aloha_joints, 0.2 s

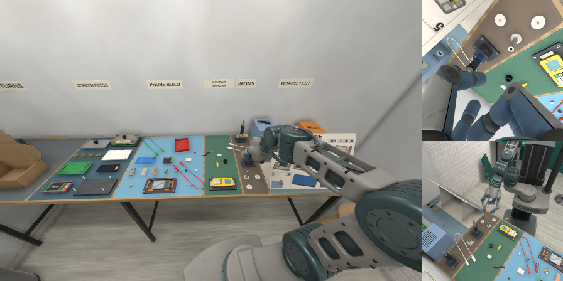R joints 99 -98 -14 123 11 40 -84, 414 -225 1010, 50 -15 -85, 29 96 0, 34, tips 0 -26 157, -23 0 98, 0 26 157, -41 0 157. Torso joints 516. Camera 21 134 1499, 73 -26 -63, -33 -94 0
[1.732, -1.703, -0.253, 2.152, 0.183, 0.697, -1.460, 0.21, 0.000, -0.026, 0.157, -0.023, 0.000, 0.098, 0.000, 0.026, 0.157, -0.041, 0.000, 0.157, 0.516]

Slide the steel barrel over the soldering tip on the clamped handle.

[1.739, -1.697, -0.209, 2.287, 0.144, 0.519, -1.437, 0.21, 0.000, -0.027, 0.157, -0.023, 0.000, 0.098, 0.000, 0.027, 0.157, -0.042, 0.000, 0.157, 0.516]
